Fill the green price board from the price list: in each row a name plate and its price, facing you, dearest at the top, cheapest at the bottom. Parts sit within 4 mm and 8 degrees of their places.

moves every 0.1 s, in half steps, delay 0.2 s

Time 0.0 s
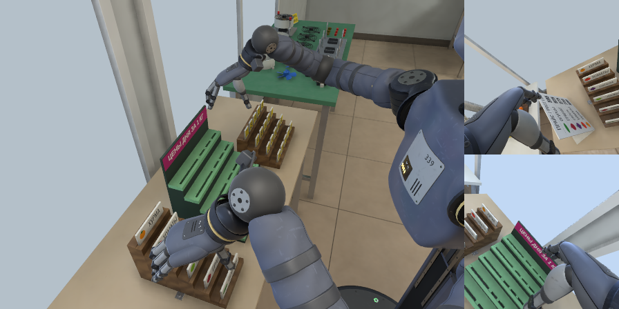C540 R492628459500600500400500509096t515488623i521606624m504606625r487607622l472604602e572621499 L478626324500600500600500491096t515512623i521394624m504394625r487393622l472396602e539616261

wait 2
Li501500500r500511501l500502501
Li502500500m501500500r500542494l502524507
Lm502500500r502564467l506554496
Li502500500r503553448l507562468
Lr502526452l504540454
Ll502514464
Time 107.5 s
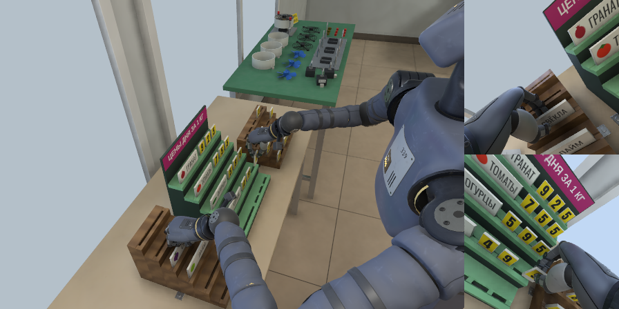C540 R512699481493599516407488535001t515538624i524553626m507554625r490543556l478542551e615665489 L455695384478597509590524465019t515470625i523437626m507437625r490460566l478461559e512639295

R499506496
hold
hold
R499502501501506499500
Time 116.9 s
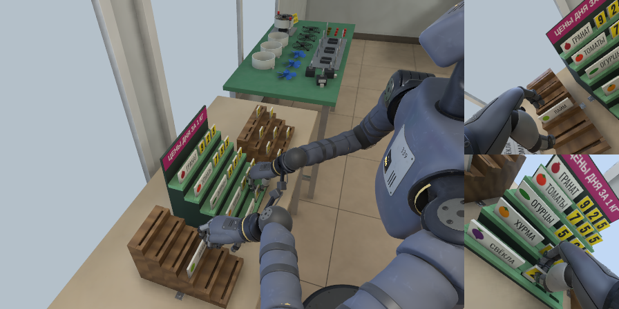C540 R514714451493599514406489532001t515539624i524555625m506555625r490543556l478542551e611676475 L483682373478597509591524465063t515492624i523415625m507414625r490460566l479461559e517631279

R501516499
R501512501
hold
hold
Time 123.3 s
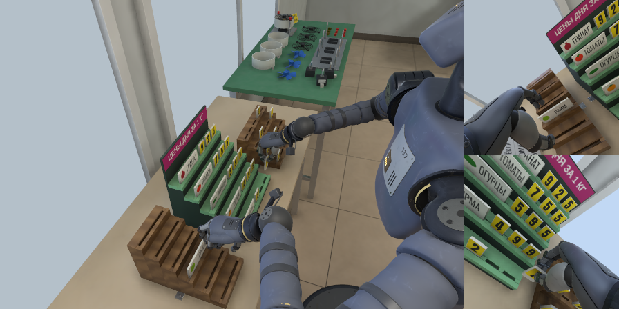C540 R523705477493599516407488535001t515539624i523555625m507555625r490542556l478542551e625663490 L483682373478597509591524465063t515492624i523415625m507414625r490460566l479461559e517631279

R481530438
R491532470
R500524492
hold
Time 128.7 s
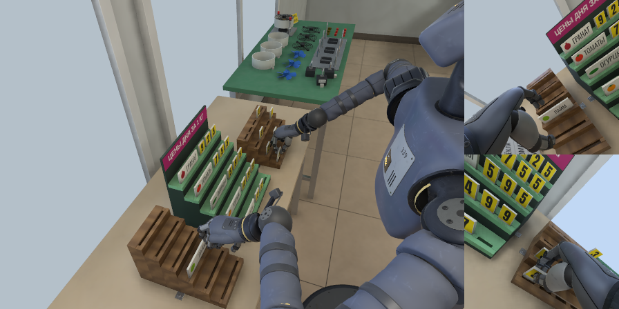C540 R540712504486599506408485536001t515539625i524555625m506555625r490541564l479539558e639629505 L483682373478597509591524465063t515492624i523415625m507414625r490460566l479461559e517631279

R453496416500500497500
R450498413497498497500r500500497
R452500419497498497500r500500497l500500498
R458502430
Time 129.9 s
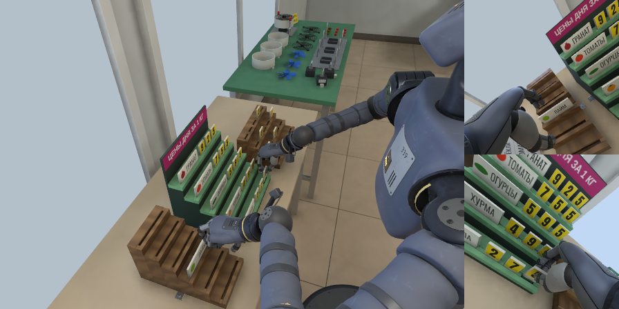C540 R523712475489599504407488536001t515539624i524554625m506555625r490542556l479541551e626657494 L483682373478597509591524465063t515492624i523415625m507414625r490460566l479461559e517631279

R500506500499510496500
R499508499
R500508500501502499500
R500510500
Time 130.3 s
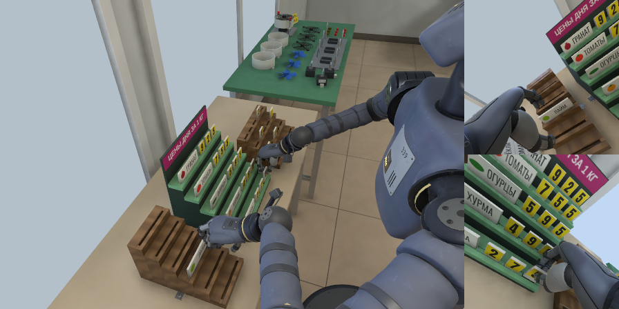C540 R523713475492600504409491540001t515539624i523555625m505555625r490543556l478542551e625659493 L483682373478597509591524465063t515492624i523415625m507414625r490460566l479461559e517631279

R500512500
R500514500
R501520501
R503520503
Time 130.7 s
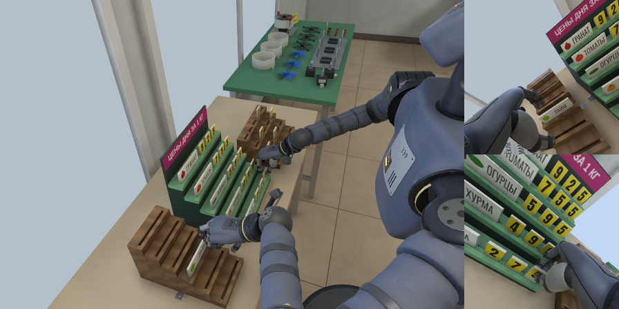C540 R523715475491600504409490540000t515540624i523555625m505555625r490543556l478542550e625660492 L484681373478597509591524465063t515492624i523415625m507414625r490460566l479461559e517631279

R506520503
hold
Rt502518493i498488495m500490495
R506516503
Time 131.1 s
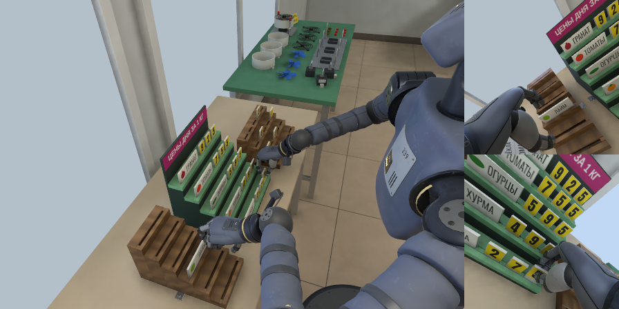C540 R522715474491599505409490540000t515541624i523556626m506556625r490543556l478542550e625660492 L484682373478597509591524465063t515492624i523415625m507414625r490460566l479461559e517631279

R506506503
R500484503
R500474500
R501476499
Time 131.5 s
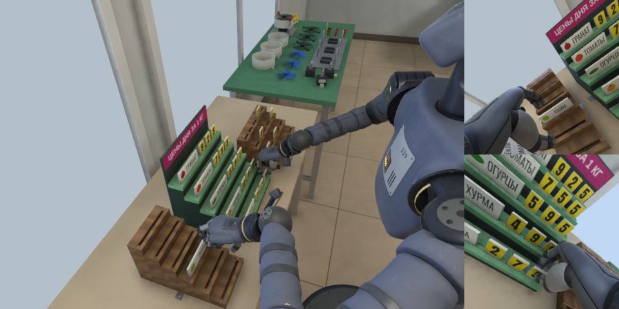C540 R523715475492600504409491540001t515539624i524554625m506556625r490543556l478542550e625660492 L483682373478597509591524465063t515492624i523415625m507414625r490460566l479461559e517631279

R501486499
hold
hold
R498506504493502501500e500496506
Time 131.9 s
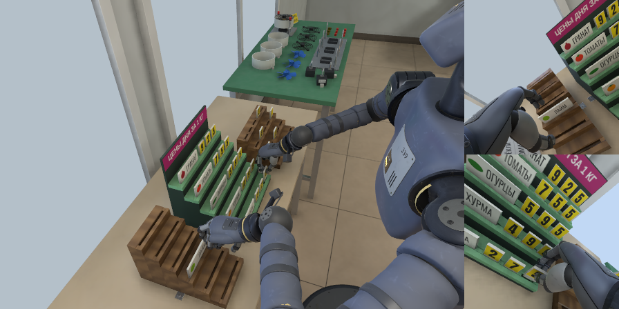C540 R523712475492600504409491540001t515539624i524554625m506556625r490543556l478542550e625659493 L483682373478597509591524465063t515492624i523415625m507414625r490460566l479461559e517631279

R497510506489504502500
R498510504
R501510501
R500512500
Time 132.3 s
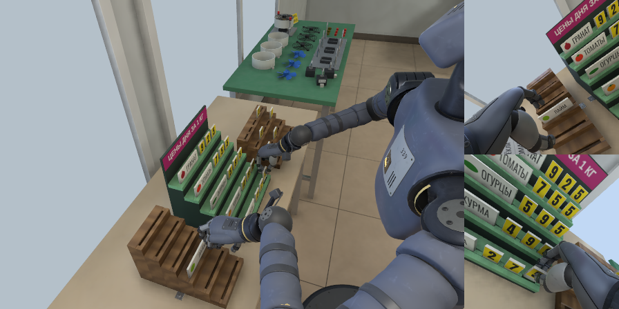C540 R523714475491600499410492542001t515539624i524554625m506556625r490543556l478542550e625659494 L483682373478597509591524465063t515492624i523415625m507414625r490460566l479461559e516631279

R499512499
R500514500
R500516500
R501512499
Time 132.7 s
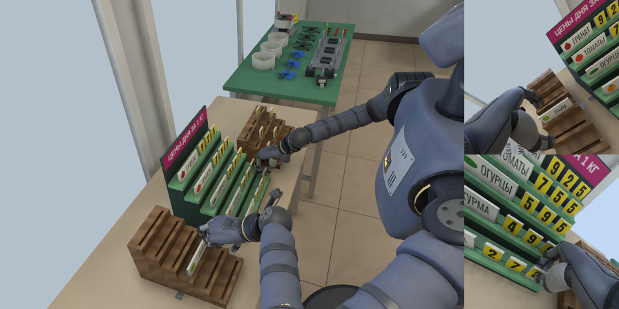C540 R523716475491600499410492542001t515539624i524554625m506556625r490543556l478542550e625660493 L483682373478597509591524465063t515492624i523415625m507414625r490460566l479461559e516631279

hold
hold
hold
R500502500503498503500t502510497i498494498m500495498
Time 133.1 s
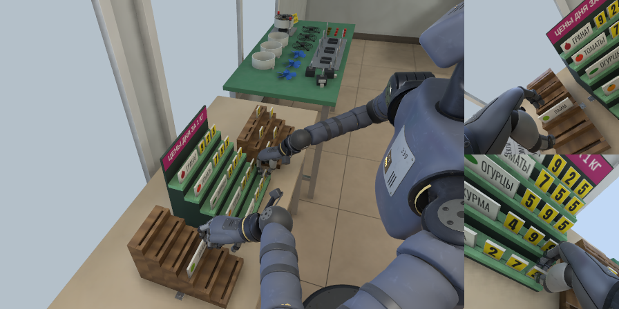C540 R523718475491600500410492542001t515539624i524554625m506556625r490543556l478542550e625660492 L484682373478597509591524465063t515492624i523415625m507414625r490460566l479461559e517631279

R501502499507496510500t501500500i500499500m500499500
R503500497512494519500t500499500i500502500m500502500
R504498496515492522500t500497500i500503500m500503500
R504486499511494515500t500497500i500504500m500504500
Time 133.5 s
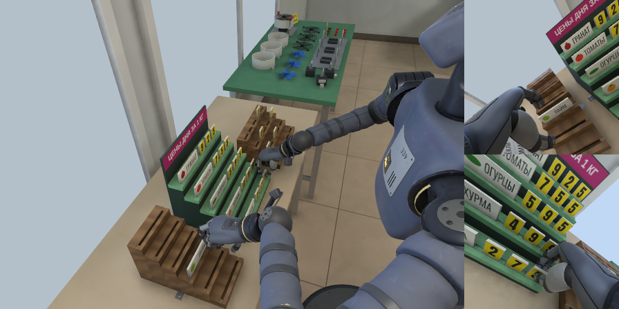C540 R523717475484599504409483539004t515538625i524555626m506556626r490543556l478542550e629661491 L483682373478597509591524465063t515492624i523415625m507414625r490460566l479461559e517631279

R504474499t500492500i500508500m500508500r500499502l500499501
R510464496t500484500i500515500m500515500r500500504l501498505e506476519
R519460497t500478500i500522500m500522500r500499504l500499504
R519452515t500478500i500521500m500520500r500497504l501498504
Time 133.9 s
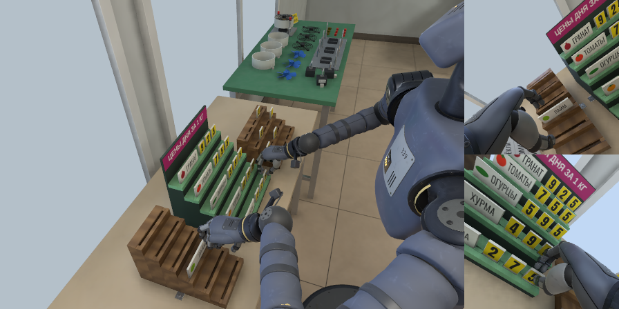C540 R524712475477597508410476535020t515530625i524564625m507565625r490542558l478541552e632659491 L483682373478597509591524465063t515492624i523415625m507414625r490460566l479461559e516631279

R520450539m500513500r500498504l500499504
R523452566r500498504l501499504
R529456585r500500502
R530460589r500500502e525390536
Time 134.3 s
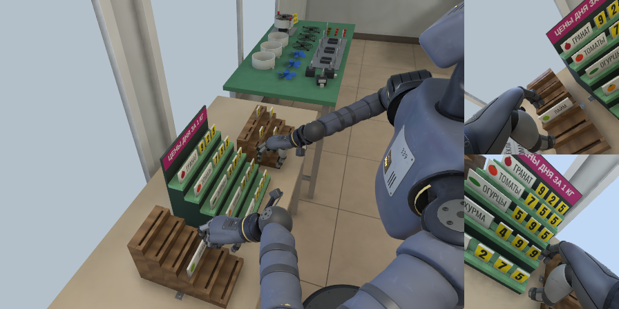C540 R529702483477597508410476535061t515509625i524584625m507585625r490540563l478539557e636645499 L483682373478597509591524465063t515492624i523415625m507414625r490460566l479461559e516631279

R528464586r500500502l500500501e536430510
R529464588e547466489
R532462593e549480482
R533460598e545486481
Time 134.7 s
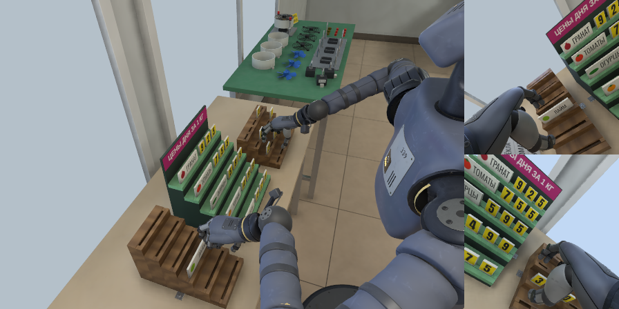C540 R535694502477597507409476535062t515508625i524585625m507585625r490540566l479539559e644628503 L483682373478597509591524465063t515492624i523415625m507414625r490460566l479461559e517631279

R533462598e539494480
R530464592e526500484
R528468586e520506487
R521476567e510512491
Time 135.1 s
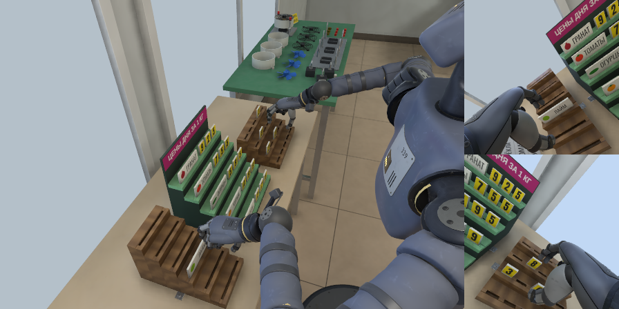C540 R542685523477597508410476535062t515508625i524585625m507585625r490540566l478539559e652626499 L483682373478597509591524465063t515492624i523415625m507414625r490460566l479461559e517631279

R515484546e506516492
R509492524e503512494
hold
hold
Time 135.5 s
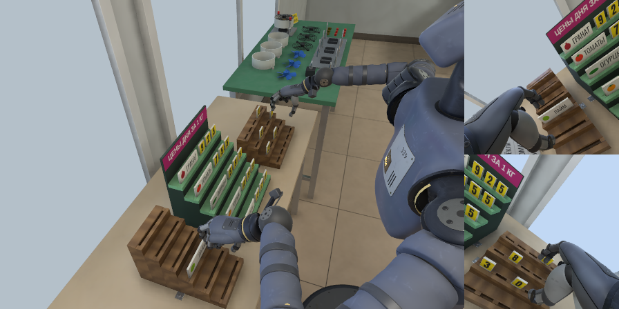C540 R546682534477597508410476535062t515508625i524585625m507585625r490540566l478539559e654628497 L483682373478597509591524465063t515492624i523415625m507414625r490460566l479461559e517631279

hold
hold
hold
hold
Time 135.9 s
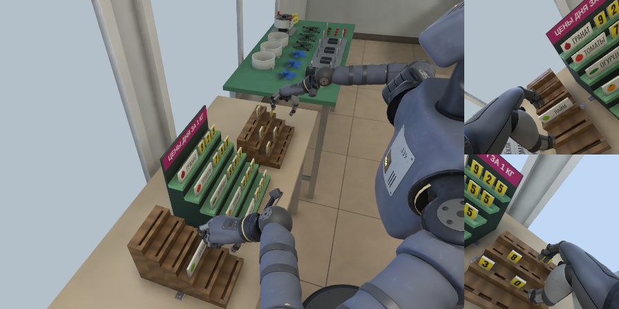C540 R546682534477597508410476535062t515508625i524585625m507585625r490540566l478539559e654628497 L483682373478597509591524465063t515492624i523415625m507414625r490460566l479461559e517631279

hold
hold
hold
hold
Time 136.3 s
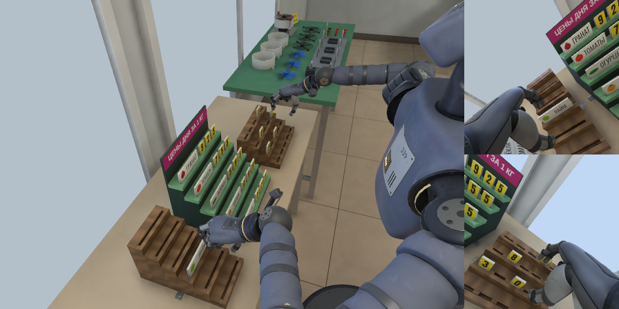C540 R546682534477597508410476535062t515508625i524585625m507585625r490540566l478539559e654628497 L483682373478597509591524465063t515492624i523415625m507414625r490460566l479461559e517631279

hold
hold
hold
hold
